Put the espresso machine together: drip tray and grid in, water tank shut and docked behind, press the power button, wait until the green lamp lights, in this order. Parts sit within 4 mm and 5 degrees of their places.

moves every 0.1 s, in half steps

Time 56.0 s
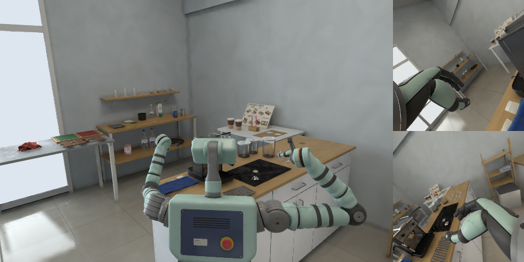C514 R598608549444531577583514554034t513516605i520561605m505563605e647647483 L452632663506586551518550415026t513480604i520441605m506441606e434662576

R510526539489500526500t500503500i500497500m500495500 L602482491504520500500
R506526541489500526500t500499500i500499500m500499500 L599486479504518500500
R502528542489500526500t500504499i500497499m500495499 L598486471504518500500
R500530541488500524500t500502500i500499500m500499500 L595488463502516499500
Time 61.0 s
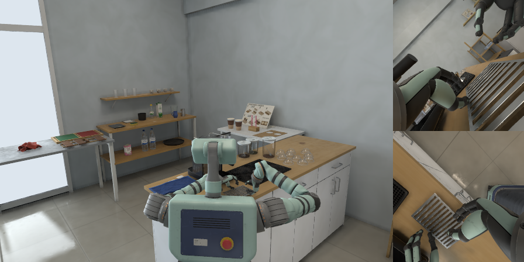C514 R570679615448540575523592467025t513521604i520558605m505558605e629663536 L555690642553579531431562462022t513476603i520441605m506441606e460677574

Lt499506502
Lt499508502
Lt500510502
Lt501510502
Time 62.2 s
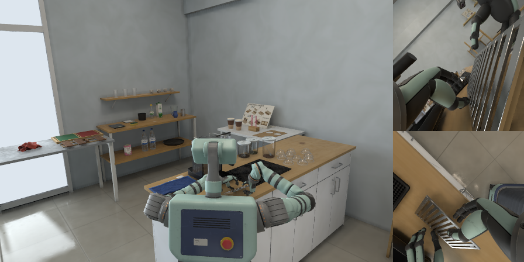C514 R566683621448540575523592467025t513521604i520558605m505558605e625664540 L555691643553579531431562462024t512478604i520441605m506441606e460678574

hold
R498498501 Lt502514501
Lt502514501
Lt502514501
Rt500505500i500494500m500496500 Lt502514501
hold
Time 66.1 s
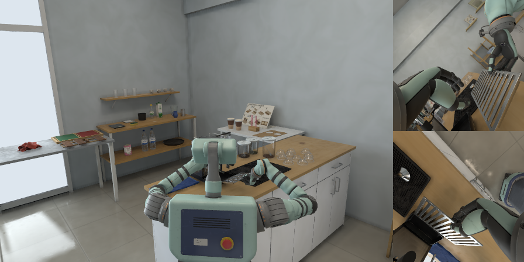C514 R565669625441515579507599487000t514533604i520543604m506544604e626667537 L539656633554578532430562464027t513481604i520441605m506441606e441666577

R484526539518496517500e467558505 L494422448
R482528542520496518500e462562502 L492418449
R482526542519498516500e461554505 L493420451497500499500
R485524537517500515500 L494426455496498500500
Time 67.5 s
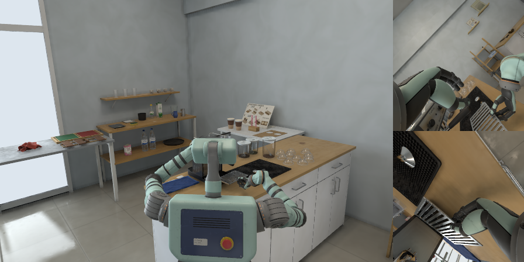C514 R560678638438489578490599506000t514533604i520543604m506544604e615684538 L537632618553579531431561462027t513481604i520441605m506441606e438651579

hold
hold
R487498512
R476500527
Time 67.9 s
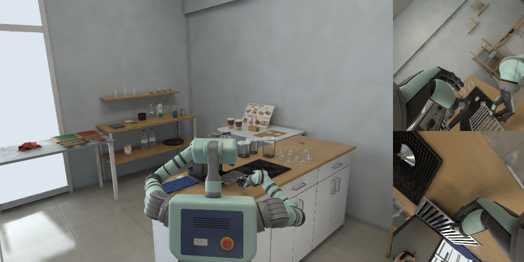C514 R559678640438489578490599506000t514533604i520543604m506544604e614684540 L537632618553579531431561462027t513481604i520441605m506441606e438651579

R471502534503500501500
R466504538
R465502540
R466500540
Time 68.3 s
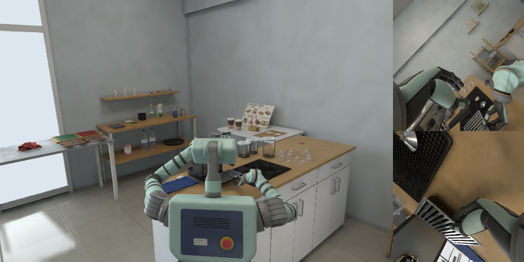C514 R551679650438488578489599507000t514533604i520543604m506544604e606682547 L537633618553579531431561462027t513481604i520441605m506441606e438651579

R468502537
R469502534
R475504528501500502500i498494498m498490495
R480504519
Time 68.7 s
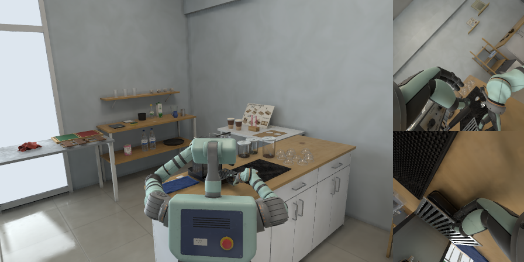C514 R545681657438487577488599507000t514534604i520543605m507544605e597679552 L537633618553579531431561462027t513481604i520441605m506441606e438651579

R487502512497502497500
R493502505493502492500
R498502501487500490500
R499500498484500487500
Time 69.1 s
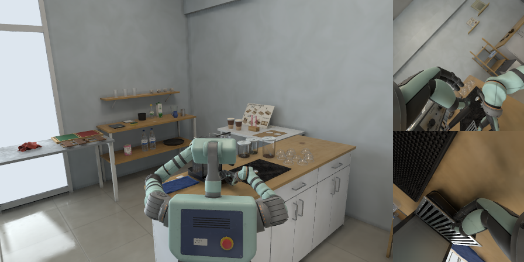C514 R544683659438497578494600500000t514534604i520543605m507544605e594675555 L537633618553579531431561462027t513481604i520441605m506441606e438651579

R501502497483502485500
R501502497483500485500
R498500496487500488500
R498498496491500493500t500518492i498493497
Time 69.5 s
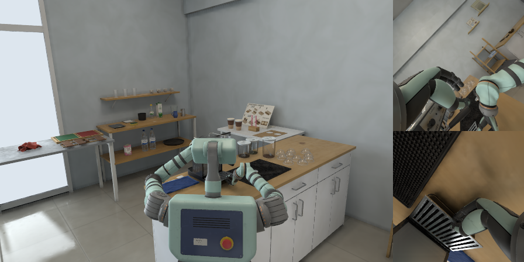C514 R544684659439511578504599489000t514534604i520543605m506544605e593668558 L537632618553579531431561462027t513481604i520441605m506441606e438651579

R498498496494500496500
hold
R501500497
hold
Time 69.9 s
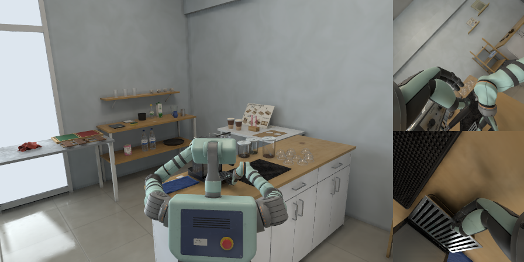C514 R544684659439514578505599487000t514534604i519543605m506544605e592667559 L537633618553579531431561462027t513481604i520441605m506441606e438651579

R499496498
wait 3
R500498496t500515493i499494497m498491495
Rt500506498i500498499m499496498
Rt500499500i500501500m500501500
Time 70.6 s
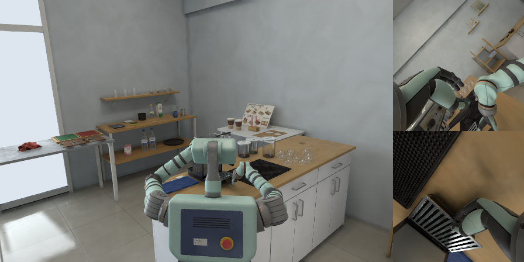C514 R544684659439514578505599487000t514533604i520543605m506544605e592667559 L537632618553579531431561462027t513481604i520441605m506441606e438651579

Rt500499500
Rt500499500i500502500m500502500
Rt500499500i500503500m500502500
Rt500496500i500506500m501505500
Rt499492500i500509500m500509500
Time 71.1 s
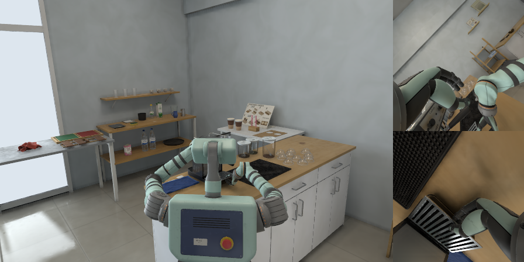C514 R544684659439514578505599487004t514530604i519547605m507547605e592667559 L537633618553579531431561462027t513481604i520441605m506441606e438651579

Rt499492500
Rt499496500m499505500
hold
hold
hold
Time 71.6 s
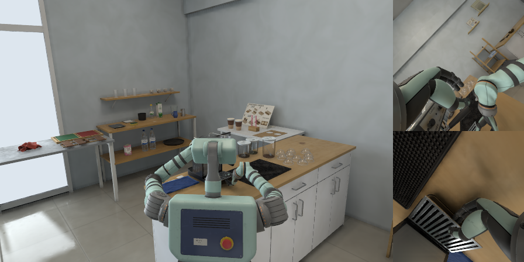C514 R544684659439514578505599487018t513524604i519554605m506554605e592667559 L537633618553579531431561462027t513481604i520441605m506441606e438651579

hold
R500496496
R502496495
hold
hold
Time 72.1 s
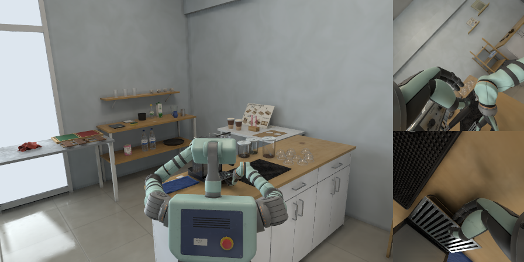C514 R544684659439514578505599487018t513524604i519554605m506554605e593667559 L537633618553579531431561462027t513481604i520441605m506441606e438651579

R507496486
R516494476
R515486479501498497500
R508478488502498495500
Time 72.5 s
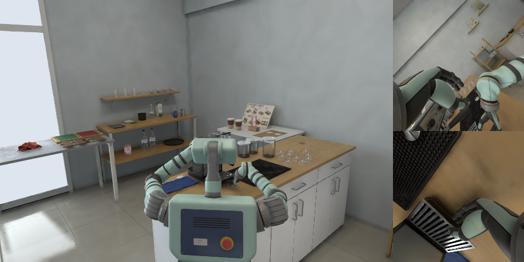C514 R547683655438514578507599487018t513524604i519554605m506554605e597668557 L537633618553579531431561462027t513481604i520441605m506441606e438651579

R501476497502498495500
R494480502502498495500
R491488506
R490496506
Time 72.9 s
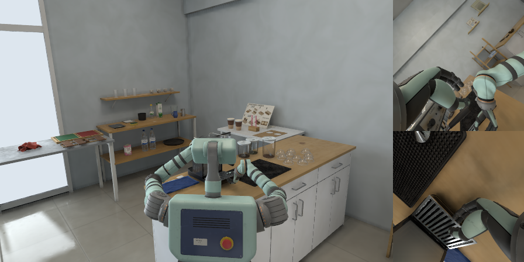C514 R546680657438515577510599488018t513524604i519554605m506554605e597665558 L537633618553579531431561462027t513481604i520441605m506441606e438651579

R491500506
R494500507
R494502507
R493502503
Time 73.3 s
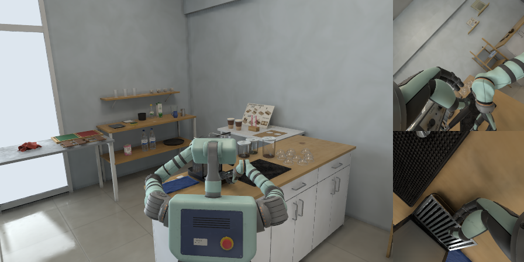C514 R544681659438515577510599488018t513524604i519554605m506554605e594665559 L537633618553579531431561462027t513481604i520441605m506441606e438651579

R493502503
R493500505
Ri501501501
hold
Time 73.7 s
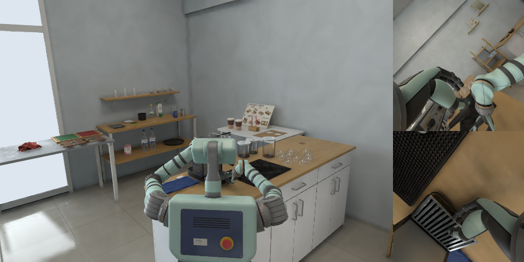C514 R543681660438515577510599488017t513524604i520553605m506554605e592664560 L537632618553579531431561462027t513481604i520441605m506441606e438651579

hold
R499498498
hold
R497496499
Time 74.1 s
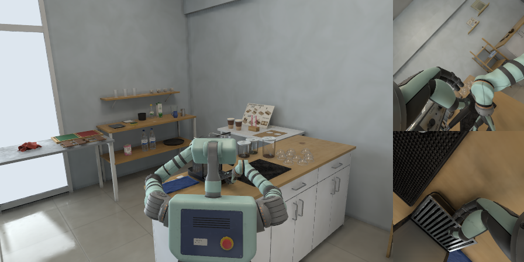C514 R543682660438515577510599488018t513524604i520554606m506554605e591664560 L537633618553579531431561462027t513481604i520441605m506441606e438651579

hold
hold
hold
R512492482t500494501i500506500m499506501
R521486466t500489501i500512500m499512501
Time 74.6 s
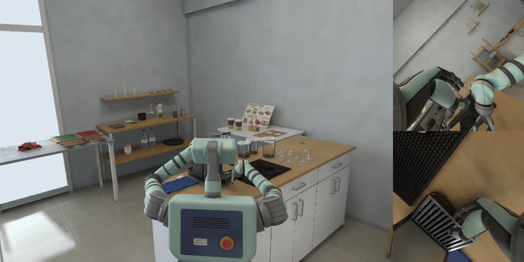C514 R544681659438515577510599488020t513523604i520555606m506555605e593665560 L537633618553579531431561462027t513481604i520441605m506441606e438651579

R514484449504498498500t500484500i500516499m500517500
R503482432507496497500t500482500i500518500m500518500
R494478416509492496500t500481500i500517500m500518500
R491470404510490494500t500482499i500518500m500518500e554520463
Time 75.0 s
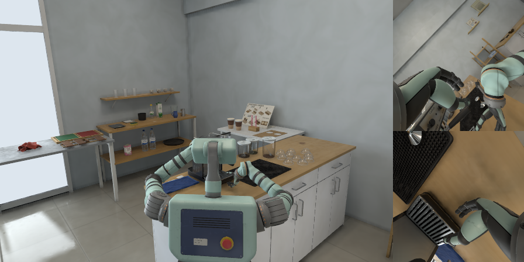C514 R545678645437513576512599493059t513504605i520576606m505576606e606669553 L537633618553579531431561462027t513481604i520441605m506441606e438651579

R500460400510492494500t500485498i500513498m500514499
R514450408505494496500i500507499
R538448428i500503499
R562456457494500502500m500501500
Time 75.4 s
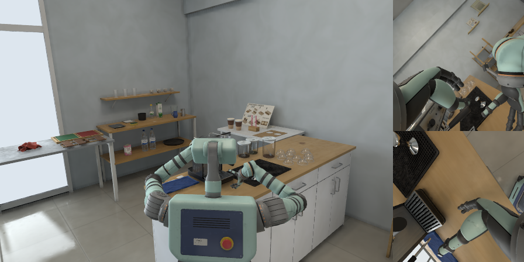C514 R549668625435512575516599498081t513489603i521589604m505589605e619667544 L537632618553579531431561462027t513481604i520441605m506441606e438651579

R572480503488504507500
R570504540486508508500
R550512544490508506500
R530510531i500504499
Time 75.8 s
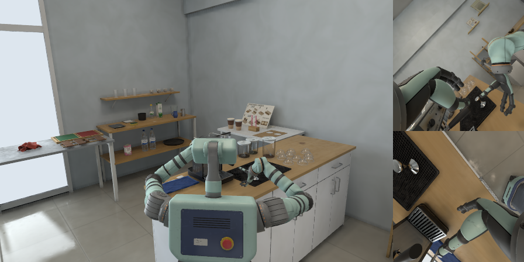C514 R563668631437515576510599489081t513489603i520585606m505589605e623665542 L537633619553579531431561462027t513481604i520441605m506441606e438651579

R512502514498502501500
R503498501
hold
hold
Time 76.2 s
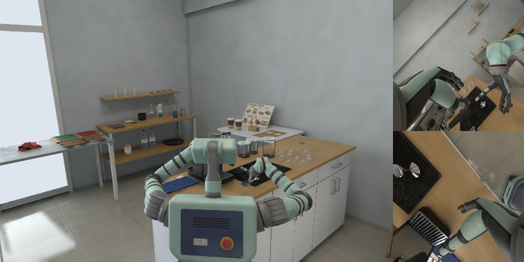C514 R565669633438516577510599488081t513489603i520588605m505589605e622665542 L537633618553579531431561462027t513481604i520441605m506441606e438651579

hold
hold
R497496499
hold
R497496499
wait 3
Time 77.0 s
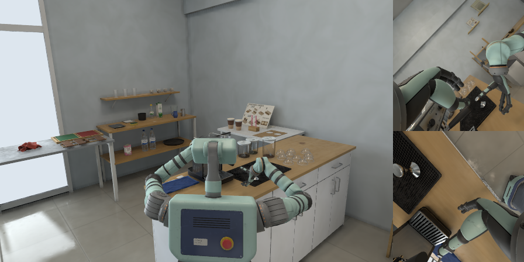C514 R565669633438516577510599488081t513489603i520588605m505589605e622665542 L537633618553579531431561462027t513481604i520441605m506441606e438651579

R498494496 L498494496
R498486496e496490500 L498486496e501488497
R498476496502500499500e497474497 L498476494e501476493
R498466494e495460493 L499468492e502468488
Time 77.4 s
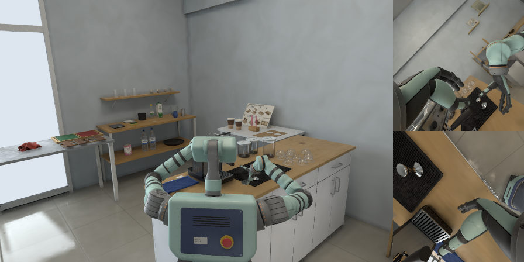C514 R565666633438515577510599489081t513489603i520588605m505589605e622662542 L537629618553579531431561462027t513481604i520441605m506441606e437648578

R500462494e493452492 L500462494e503462486
R501456497e490446491 L498456496e502454484
R499452498500500500500e489442494 L498452496e504450483
R499446498e489438494 L498446496e505446485
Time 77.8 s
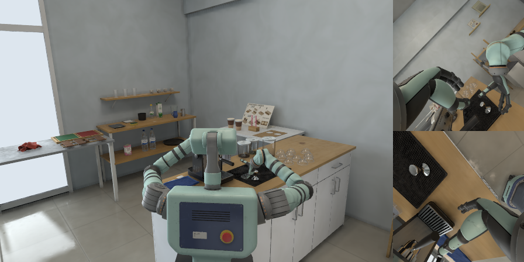C514 R565655632438515577510599489081t513489603i520588605m505589605e621649540 L537619617553579531431561462027t513481604i520441605m506441606e438637575

R498450496e489442494 L497450499e505450485
R497456499e489448494 L497458499502500499500e505456485
R497460499e487452495 L499460498e505458485
R499460498e487452495 L499458498e507458486
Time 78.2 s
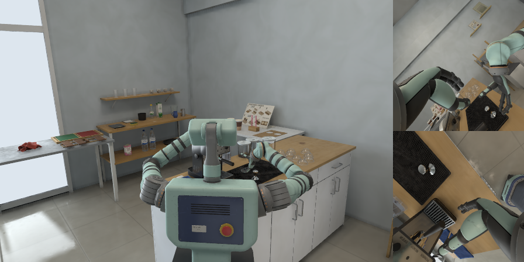C514 R565645632438515577510599489081t513489603i520588605m505589605e619637538 L537609617553579531431562462027t513481604i520441605m506441606e438626571

R499458498e489452494 L499458498e507456486
R498460496e489454494 L499460498e505458487
R498462496e487456495 L498462496e505460487
R499458498e488452496 L497460497e508458488
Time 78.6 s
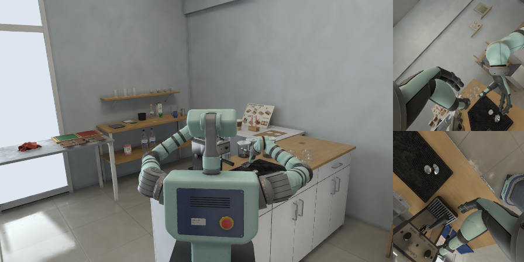C514 R565637632438515577510599489081t513489603i520588605m505589605e617626536 L537600617553579531431562462027t513481604i520441605m506441606e439616568

R499458498e488452496 L499458498e508458488
R499458498e488452496 L499458498e509458490
R499460498e488454496 L497460499e507458491
R499462498e488456498 L499462498e507460491
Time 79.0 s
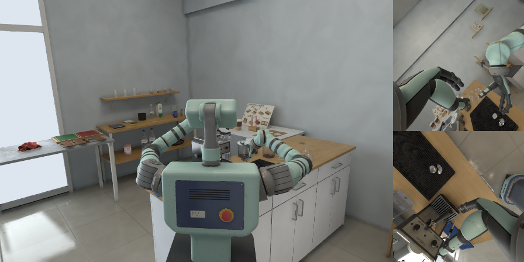C514 R565628632438515577510599489081t513489603i520588605m505589605e615615535 L537592618553579531431562462027t513481604i520441605m506441606e439606566

R499462498e488458498 L499462498e510462492
R499458498e488454498 L499458498e510460492
R499458498e488454498 L497458499e507458491
R497458497e488454498 L497458497e508458493
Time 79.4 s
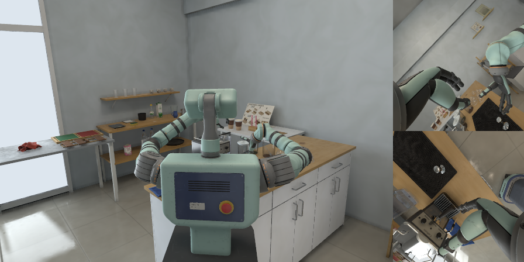C514 R565619633438515577510599489081t513489603i520588605m505589605e614605534 L537583618553579531431562462027t513481604i520441605m506441606e440597564

R498458496e489454500 L498458496e508460493
R499456498e489454500 L499458498498500501500e510460494
R499462498e489456500 L499462498e509462494
R499464498e489458500 L499462498e506462493
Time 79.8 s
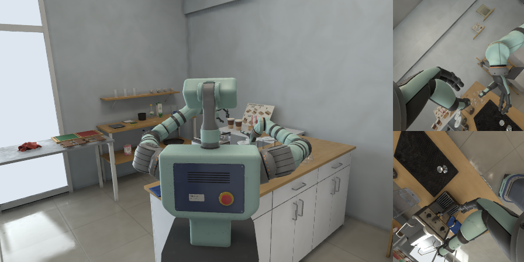C514 R565611633438515577510599489081t513489603i520588605m505589605e612595533 L537575618553579530431561462027t513481604i520441605m506441606e442588562

R499458498e489454500 L499456498e506460493
R498456496e491452499 L497456499e507460495
R497458497e492452501 L497460497e505460496
R497460499e490456502 L498462496e505464496
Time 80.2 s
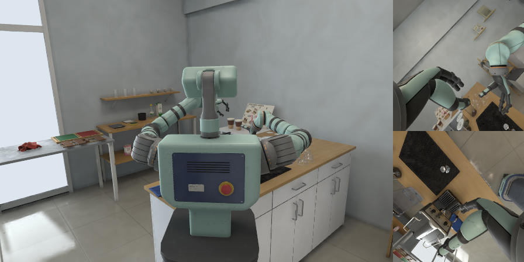C514 R565602633438515577510599489081t513489603i520588605m505589605e611584532 L537566618553579530431561462027t513481604i520441605m506441606e442578561

R499460498498500501500e492456501 L499460498e507464497
R498462496e494458500 L499462498e507464497
R498470496e494462500 L499468498e503470497
R499476498e494466500 L499474498e503474497
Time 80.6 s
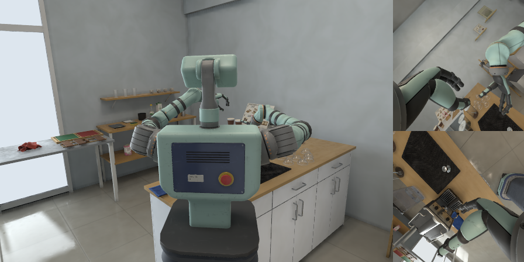C514 R565595633438515577510599488081t513489603i520588605m505589605e611575532 L537558618553579530431561462027t513481604i520441605m506441606e443570560

R499484498e496478500 L498484496
hold
L497498499
hold
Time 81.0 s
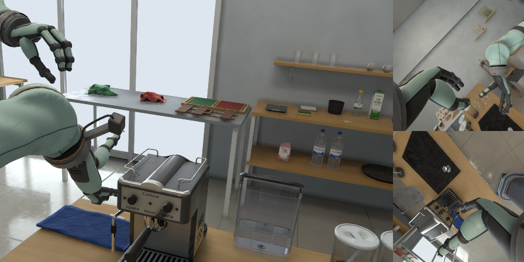C518 R468566389527515595496599485081t513489603i520588605m505589605e412543293 L441529403555579474429561535027t513481604i520441605m506441606e338540446

L496494499
hold
hold
B499505500
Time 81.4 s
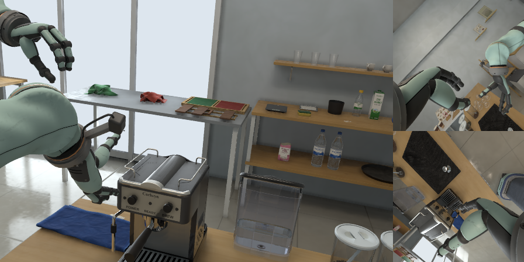C518 R468566389527515595496599485081t513489603i520588605m505589605e412543293 L440529402555579474429561535027t513481604i520441605m506441606e338540446

B497514499
B495525498
B493535497
B491543497
